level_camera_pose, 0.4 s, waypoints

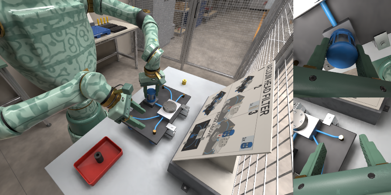R -15 388 306, 70 71 -1, -1 -1 -100, 60. L 27 444 503, 1 100 0, -97 1 -23, 46. Camera 568, 1 68 73, 100 -1 0
R496597327570571499499499400060 L507611376501600500403501477046

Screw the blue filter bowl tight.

L507611375500600500421500562034
